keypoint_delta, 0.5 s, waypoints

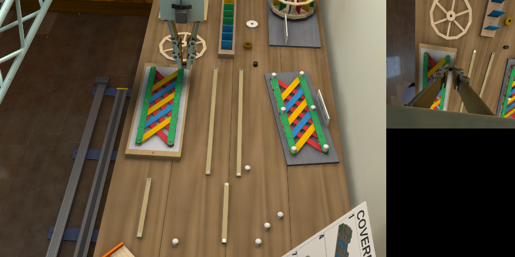R -30 986 1206, 0 100 -1, 100 0 -8, 12. Camera 1079, 0 73 69, 100 0 0

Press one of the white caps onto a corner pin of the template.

R487521528513501504488501506
